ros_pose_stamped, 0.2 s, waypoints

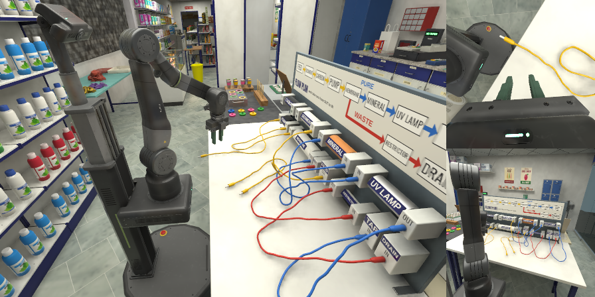R 318 173 122, -6 7 -100, 77 63 0, 34. Base. Camera 305 -789 635, 4 86 -51, 100 -7 -5
pose: {position: {x: 0.3176, y: 0.1729, z: 0.1221}, orientation: {x: -0.428, y: -0.903, z: -0.020, w: 0.042}}
gripper: {position: 0.0343}
base: {forward: 0.0000, left: 0.0000, turn_left: 0.000}

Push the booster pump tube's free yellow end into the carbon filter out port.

pose: {position: {x: 0.3018, y: 0.1856, z: 0.1218}, orientation: {x: -0.306, y: -0.950, z: -0.016, w: 0.055}}
